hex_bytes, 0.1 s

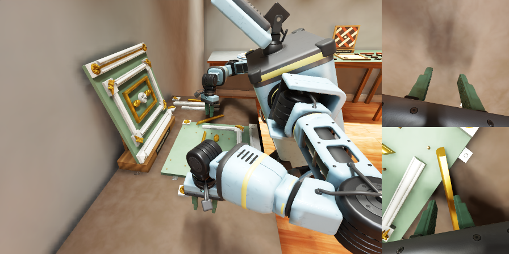R 88 556 1003, -2 99 -12, -58 9 81, 30. L 19 524 348, 0 100 0, -97 0 22, 46. Base. Camera 623, -3 54 84, 100 5 0

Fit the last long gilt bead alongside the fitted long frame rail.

7F880E851800800800B91800800800800800800954800800800
